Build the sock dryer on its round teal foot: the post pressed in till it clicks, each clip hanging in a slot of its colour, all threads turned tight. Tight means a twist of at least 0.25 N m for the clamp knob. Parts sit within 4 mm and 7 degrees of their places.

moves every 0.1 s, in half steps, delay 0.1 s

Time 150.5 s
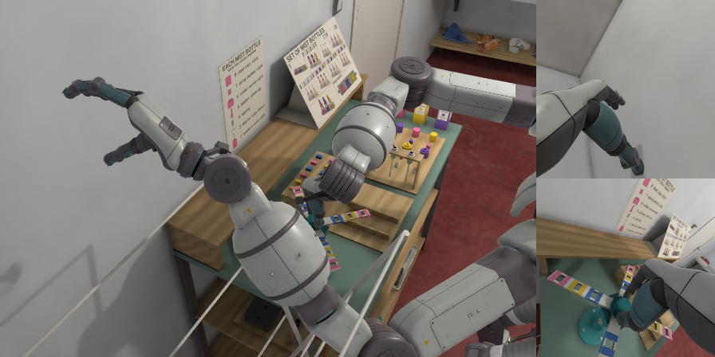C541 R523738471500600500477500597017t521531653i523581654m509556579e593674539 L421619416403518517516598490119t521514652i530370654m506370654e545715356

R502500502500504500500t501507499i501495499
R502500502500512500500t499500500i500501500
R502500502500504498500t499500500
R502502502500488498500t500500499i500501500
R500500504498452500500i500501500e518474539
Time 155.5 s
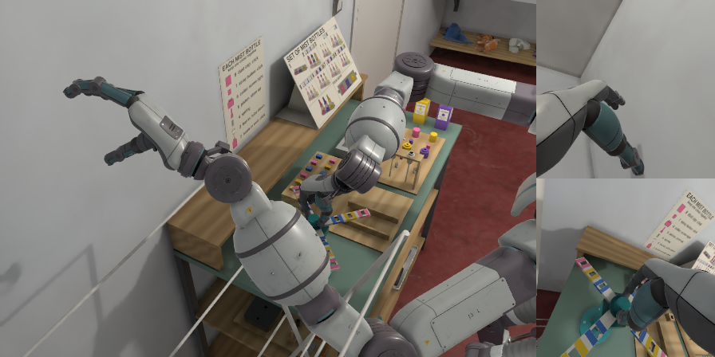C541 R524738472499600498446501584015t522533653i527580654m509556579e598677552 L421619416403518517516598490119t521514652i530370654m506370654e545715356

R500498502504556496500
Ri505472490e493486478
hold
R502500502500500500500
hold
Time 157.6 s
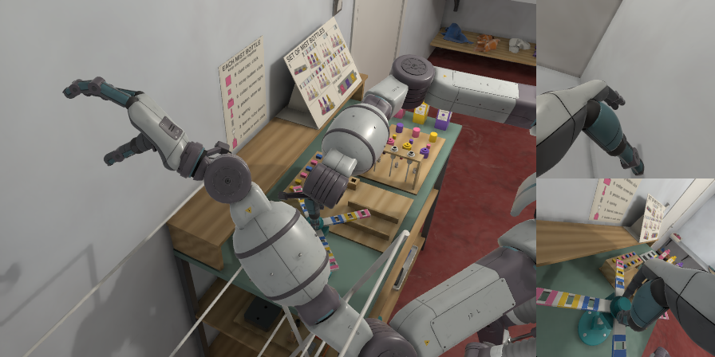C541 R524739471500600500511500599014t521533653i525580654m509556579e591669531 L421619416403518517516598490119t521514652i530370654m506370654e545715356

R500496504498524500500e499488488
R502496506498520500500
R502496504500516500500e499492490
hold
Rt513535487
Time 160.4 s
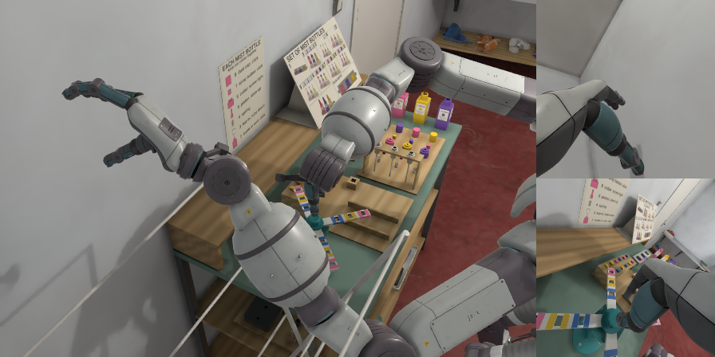C541 R525730479500600500511500599019t521530653i523585655m508554592e595656536 L421620415403518517516598490119t521514652i530370654m506370654e545715356

R518522625498464500500t500502500i500496500m500500499
R516528621500468500500t500501500i500501500m500500501
R516528617500470500500t500501500i500499500m500500501e571504604
R518532617500472500500t500505499i501496499m500500499e575506598
R518532619500472502500t499500500i500501500m500500499e579506592
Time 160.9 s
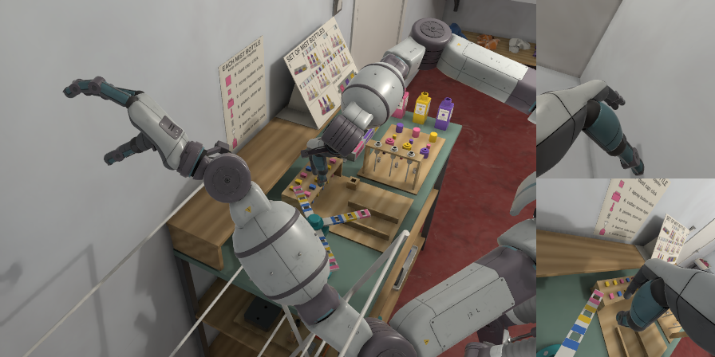C541 R529734510500600500478500597017t522532653i523584655m508554593e612659569 L421619416403518517516598490119t521514652i530370654m506370654e545715356

R518536621500474500500t500503500i500497500e583514590
R518536621498474500500t500506499i500494499m500500497e584516582
R516540617498472500500t500499500i500501500m500500501e590520577
R516540617500472502500i500503501e590522571
R516542615500472502500t500496501e591524565
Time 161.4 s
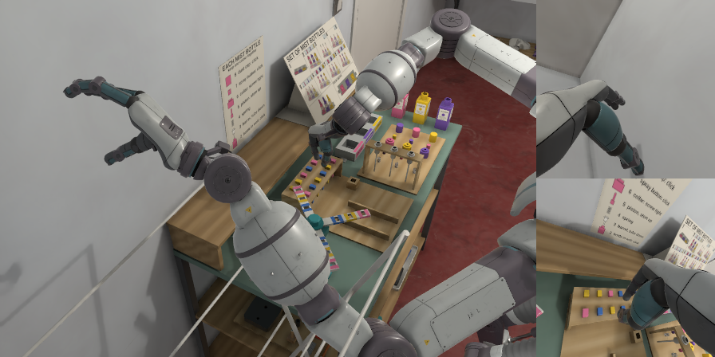C541 R533743542501600500453501588009t522537652i523579654m509554590e635662592 L421619416403518517516598490119t521514652i530370654m506370654e545715356

R516542615500468502500e591528559
R516546613498466502500e589532553
R515544601498464502500e584528544
R510536583500464502500
R505524554500470502500
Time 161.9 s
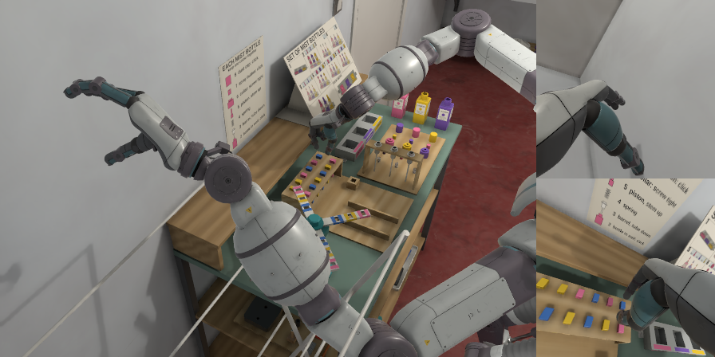C541 R538756576501600500426501568015t521533653i523583655m509554593e658669607 L421619416403518517516598490119t521514652i530370654m506370654e545715356

R503516528498478502500
R499508510498484502500
R500506506500492500500
R500502502500496500500
hold
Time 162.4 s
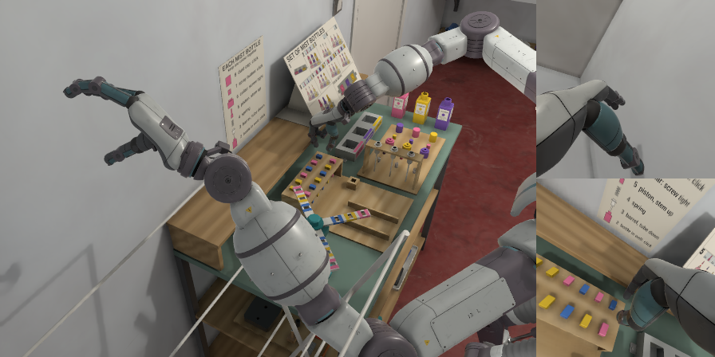C541 R539760584500600500415500552015t521533653i523583655m509554593e666673611 L421619416403518517516598490119t521514652i530370654m506370654e545715356

hold
hold
hold
R498500500
R496504496
R494506494502500500500
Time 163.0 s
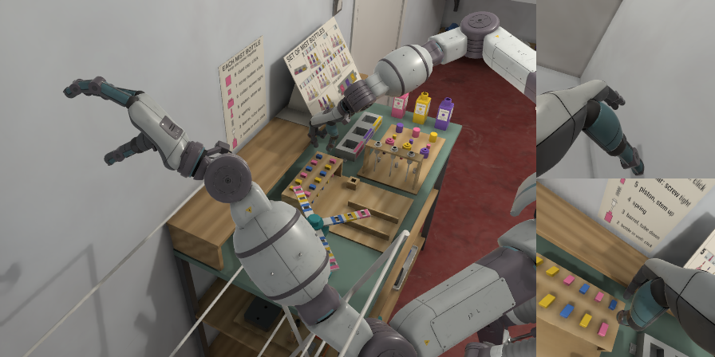C541 R539760584500600500414500552015t521533653i523583655m509554593e666673611 L421619416403518517516598490119t521514652i530370654m506370654e545715356

R492506492
R492506494
R494506494502502502500
R494506494
R496508492e488500495
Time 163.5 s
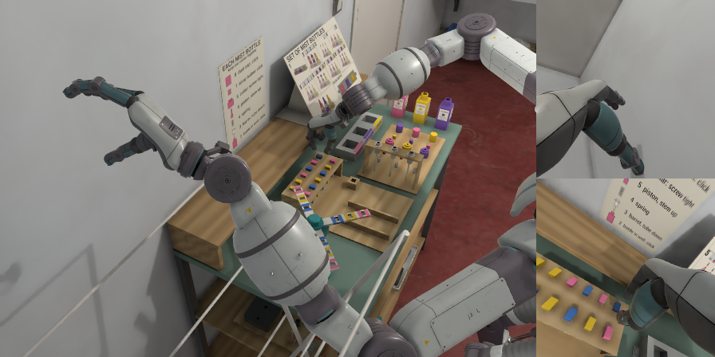C541 R537762582499600501415499552015t521533653i523583655m509554593e663674610 L421619416403518517516598490119t521514652i530370654m506370654e545715356

R496510494e490496495
R496510496e494500498
R496510496
R498514498
R498510500
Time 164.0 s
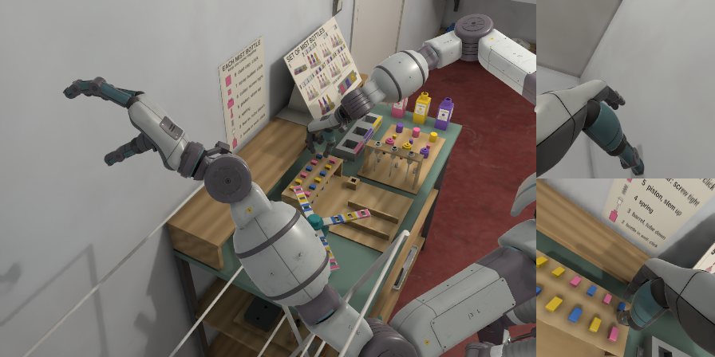C541 R536765580499600501415499552015t521533653i523583655m509554593e661674609 L421619416403518517516598490119t521514652i530370654m506370654e545715356

R500512500
R500510500
R500510500
R500510500
R500512500
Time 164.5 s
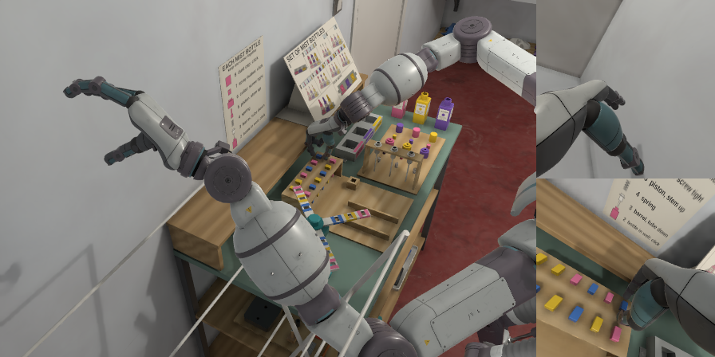C541 R536768580499600501415499552015t521533653i523583655m509554593e661676609 L421619416403518517516598490119t521514652i530370654m506370654e545715356

R500500500
hold
hold
hold
hold
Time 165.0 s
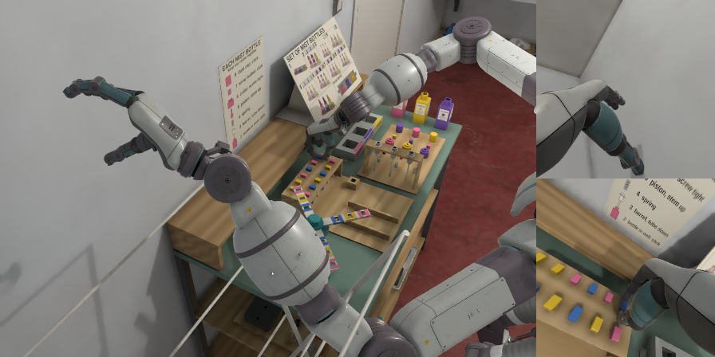C541 R536768580499600501415499552015t521533653i523583655m509554593e661677609 L421619416403518517516598490119t521514652i530370654m506370654e545715356

hold
R502502500
Rt500503500i500497500
Rt500506500i500494500
Ri501494500
Rt500505500i500498500
Rt500502500i500500499
Rt500503499i501493498m500500499
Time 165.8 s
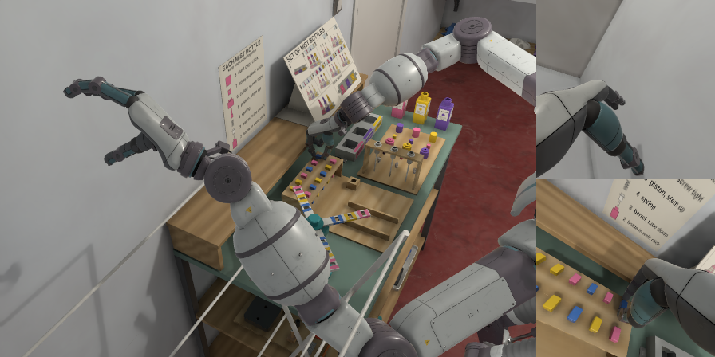C541 R536768580499600501415499552008t522538654i523579656m509554593e661677609 L421619416403518517516598490119t521514652i530370654m506370654e545715356

Rt500505498i501490498m500500497
Rt500505498m500499496
Rt500507498m500500496
Rt501509498i501493498m500500496
Rt501510498i501492498m500500496
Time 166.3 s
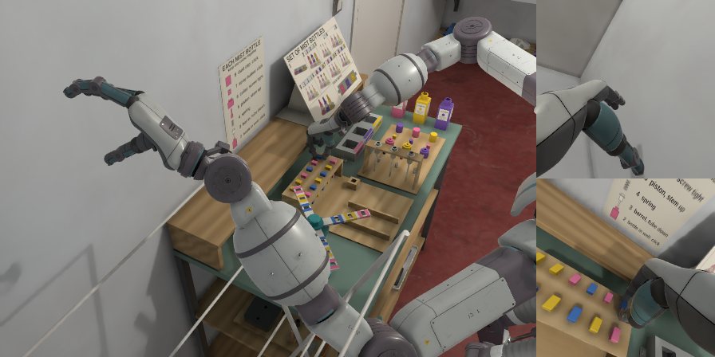C541 R536768580499600501415499552006t521538653i524575655m509554590e661677609 L421619416403518517516598490119t521514652i530370654m506370654e545715356

Rt501511497i501491497m500500496
hold
Rm500500496
hold
R500490500m500500497
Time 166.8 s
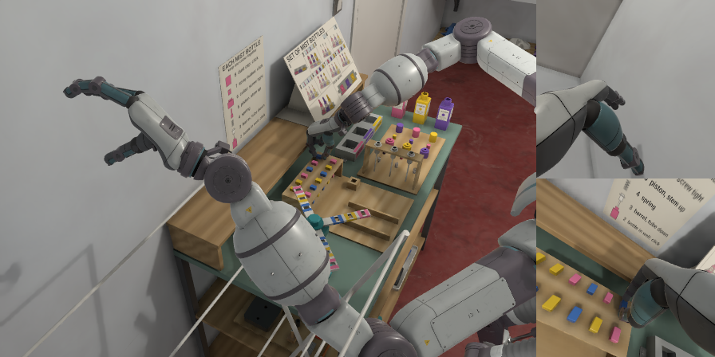C541 R536768580499600501415499552005t521539653i524576655m509554583e661677609 L421619416403518517516598490119t521514652i530370654m506370654e545715356

R500466500m500501497
R498438500e510466501
R498418500e510454499
R500422500
R500448500
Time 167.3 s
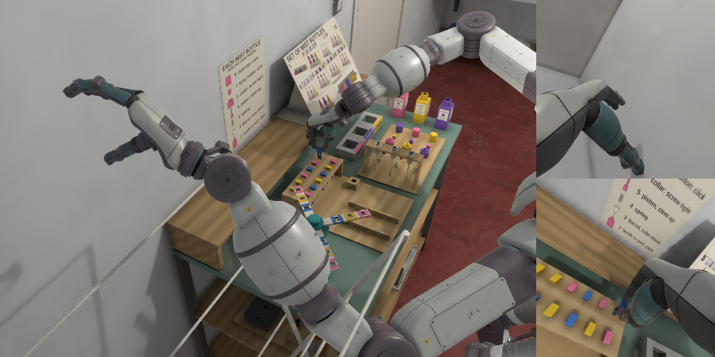C541 R536756581499600501415498552006t521539653i524576655m509555579e663671609 L421619416403518517516598490119t521514652i530370654m506370654e545715356

R501466486500506500500
R498462458500520500500
R500454426500528498500e451466475
R501452398500528498500e440456465
R502452382502526500500e430460458
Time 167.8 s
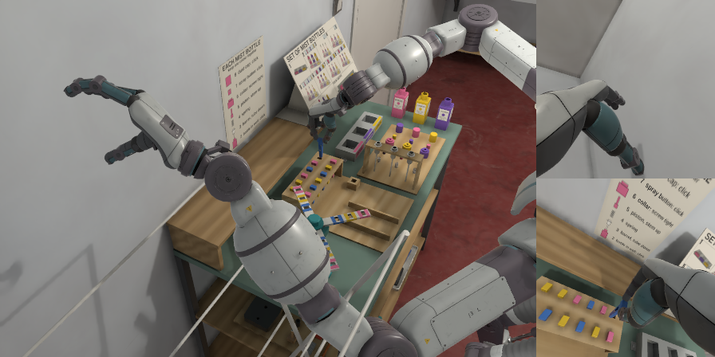C541 R536744572499600501422499562006t521540653i524576655m509555579e659664607 L421619417403518517516598490119t521514652i530370654m506370654e545715356

R502458378502522498500e424464452
R500456378500520498500e423462446
R502462376500520498500e419468440
R502462376500520498500e419468434
R502464374500518498500e420468428
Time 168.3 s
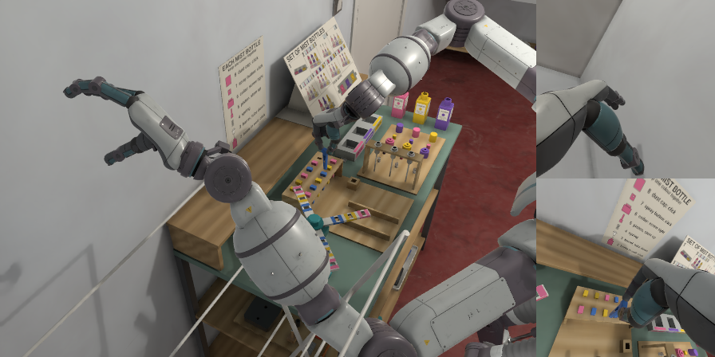C541 R537732540499600501436498577006t521540653i524576655m509555579e640654594 L421619416403518517516598490119t521514652i530370654m506370654e545715356

R502466374500518498500e420468420
R502468374500520498500t502510498m500501500e422472416
R502470374500520498500e423480410
R502472376500522500500e427480404
R502476382500522500500e435472399
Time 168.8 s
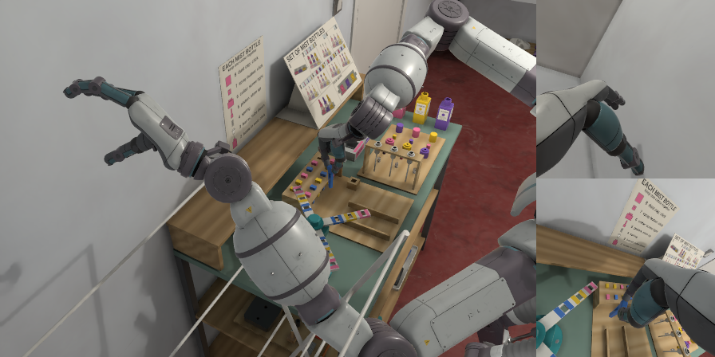C541 R538723506500600501452499587006t522539653i524576655m509556579e619647573 L421619416403518517516598490119t521514652i530370654m506370654e545715356

R503484398500522498500e451456399
R502490420498522498500e466456412
R501498446498520500500e480462431
R502504470500514500500e488472451
R499502488500510500500e493486474
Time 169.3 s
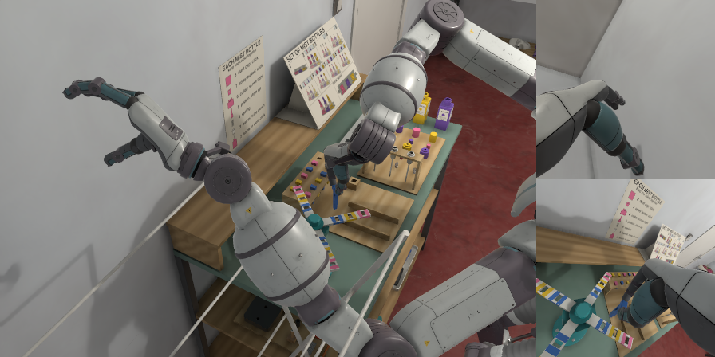C541 R539719481500600500470500596006t522539653i524576655m509556579e607637548 L421620416403518517516598490119t521514652i530370654m506370654e545715356

R500506496e495502490
R500502500498502500500e498500496
hold
R500498500500500500500
hold
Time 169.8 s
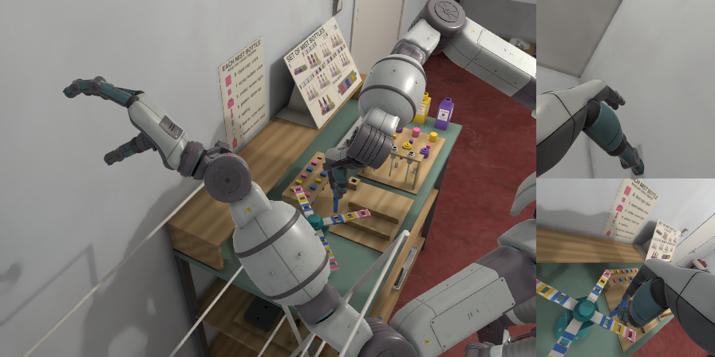C541 R538720480500600500475500597006t522539653i524576655m509556579e606635545 L421619416403518517516598490119t521514652i530370654m506370654e545715356

hold
hold
R500500498
R500502494e494516504
R502504492e490526505
R502508492e488532505
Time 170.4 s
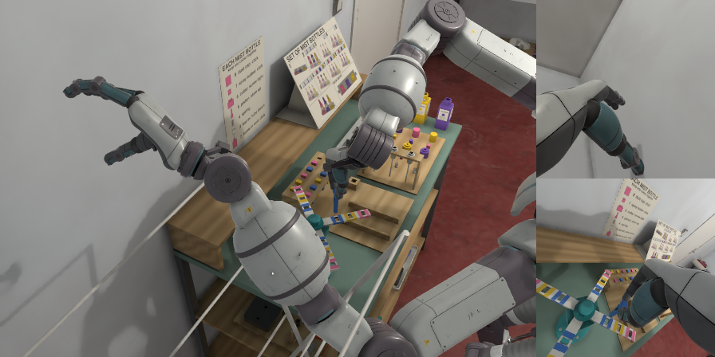C541 R539720479500600500475500597006t522539653i524576655m509556579e606636545 L421619416403518517516598490119t521514652i530370654m506370654e545715356

R501506490e490526503
R501506490e488530501
R502504492e490526501
R502508494e490530503
R502508496e492526504
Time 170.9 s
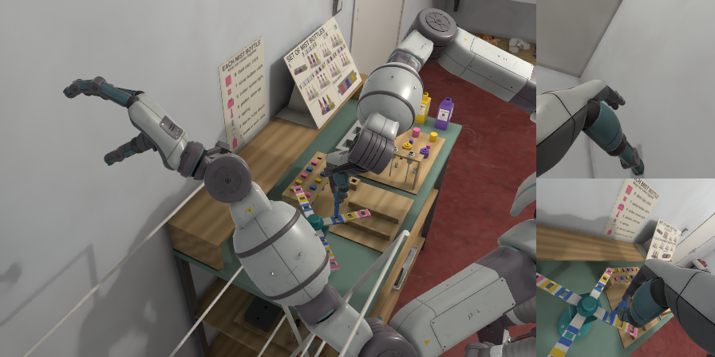C541 R539721477500600500475500597006t522539653i524576655m509556579e603644546 L421619416403518517516598490119t521514652i530370654m506370654e545715356

R502510500e496516504
R502508502
R500508500
R500506500
R500504500
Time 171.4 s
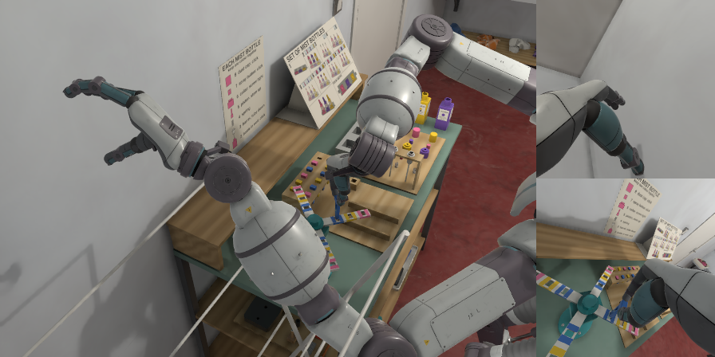C541 R539723477500600500475500597006t522539653i524576655m509556579e602648547 L421619416403518517516598490119t521514652i530370654m506370654e545715356

hold
R500500500
hold
R500508498
R500528498
R500548498
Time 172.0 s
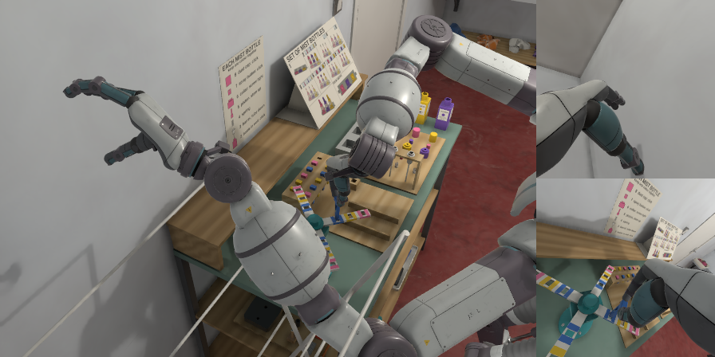C541 R539724476500600500475500597006t522539653i524576655m509556579e602649547 L421619416403518517516598490119t521514652i530370654m506370654e545715356

R500556496e486554505
R500550496e486564509
R502540498
R502526498
R502514498
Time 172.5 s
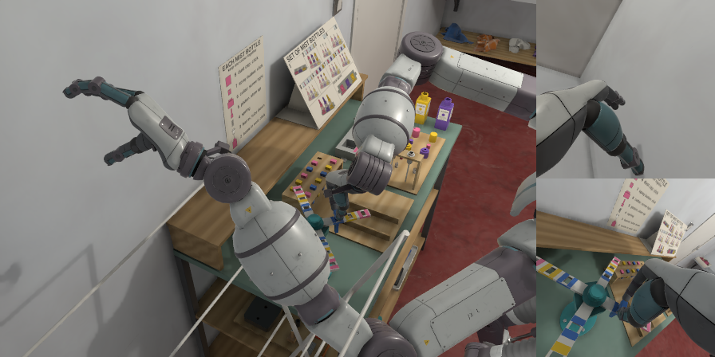C541 R540737476500600500475500597006t522539653i524576655m509556579e598661547 L421619416403518517516598490119t521514652i530370654m506370654e545715356

R500512500
hold
hold
hold
hold
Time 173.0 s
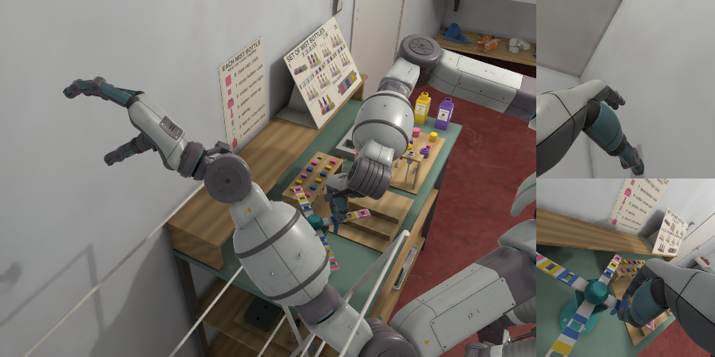C541 R539740475500600500475500597006t522539653i524576654m509556579e598662547 L421620416403518517516598490119t521514652i530370654m506370654e545715356

hold
R500500500t502508498i501492498
Rt501503499i501497499
Rt500499500i500501500
hold
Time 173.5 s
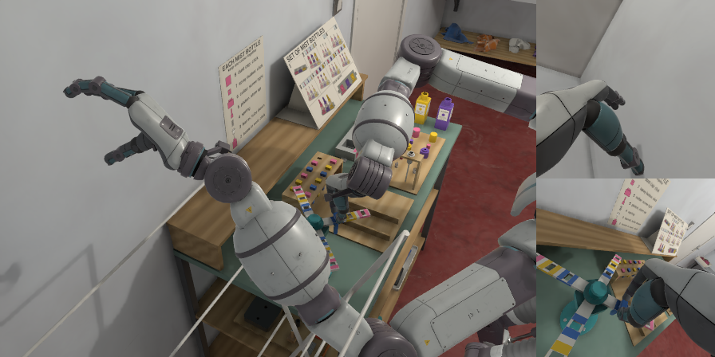C541 R540739475500600500475500597007t522539653i524576655m509556579e598662547 L421619416403518517516598490119t521514652i530370654m506370654e545715356

Rt500499500
Ri500501500
Rt500497500i500503500
hold
Rm500499503
